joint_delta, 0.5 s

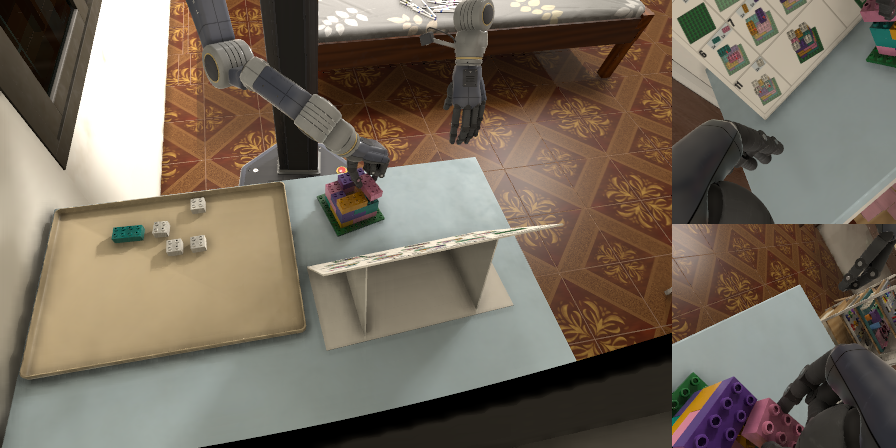R joints -28 47 -16 50 45 -77 -84, 464 193 103, 19 9 -98, -47 88 -1, 13, tips 15 28 124, 16 68 125, 6 45 62, -10 43 56, -22 42 51. L joints 106 101 -136 117 35 -11 51, 303 411 132, 0 0 -100, -100 0 0, 96, tips 15 12 123, 21 -106 124, 4 -106 125, -12 -107 122, -28 -104 102. Torso joints 610. Base. Camera 1063 81 836, -55 4 -84, 2 100 4

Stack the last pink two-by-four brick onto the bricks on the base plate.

R501495500484503512481487t503532487i505467486m500500500r500500500l500500500 Lt500500500i500500500m500500500r500500500 B500500500
